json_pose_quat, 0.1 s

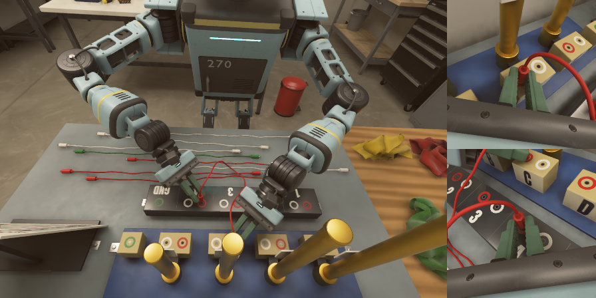R 605 -98 70, 52 60 -61, 76 -65 0, 12. L 720 5 72, 61 -59 -53, -70 -71 -1, 12. Base. Camera 869 -48 593, -64 3 -76, -1 100 5
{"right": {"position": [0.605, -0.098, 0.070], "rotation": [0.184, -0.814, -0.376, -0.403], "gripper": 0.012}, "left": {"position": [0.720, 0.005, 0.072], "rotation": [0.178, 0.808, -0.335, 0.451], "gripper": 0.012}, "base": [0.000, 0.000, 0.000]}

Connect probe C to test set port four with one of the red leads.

{"right": {"position": [0.605, -0.096, 0.060], "gripper": 0.000}, "left": {"position": [0.718, 0.009, 0.074], "rotation": [0.177, 0.810, -0.335, 0.449], "gripper": 0.000}}
